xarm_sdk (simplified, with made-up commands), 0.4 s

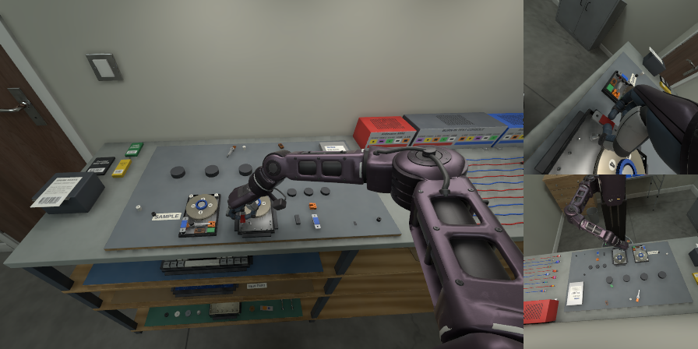R 488 32 881, 0 -1 -100, -1 100 -1, 4, tips 15 27 91, 15 49 92, 5 38 53, -8 34 48, -18 35 43. Base. Camera 135 -5 1371, 73 -4 -68, -5 -100 0
arm.set_servo_cartesian([488.4, 31.9, 881.4, -179.7, -0.2, -179.4])
arm.set_gripper_position(40)
arm.move_thumb(15.1, 26.8, 90.9)
arm.move_index(15.2, 48.8, 92.5)
arm.move_middle(5.1, 37.5, 53.2)
arm.move_ring(-8.1, 34.4, 48.0)
arm.move_little(-18.1, 34.8, 43.2)
base.move(0.0, 0.0, 0.0)

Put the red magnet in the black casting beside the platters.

arm.set_servo_cartesian([488.0, 34.9, 879.5, -179.9, -0.1, -179.4])
arm.set_gripper_position(1)
arm.move_thumb(15.9, 34.9, 86.8)
arm.move_index(16.7, 41.3, 88.6)
arm.move_middle(5.1, 37.2, 53.4)
arm.move_ring(-8.1, 35.4, 47.0)
arm.move_little(-17.7, 34.5, 43.3)
base.move(0.1, 0.2, 0.0)
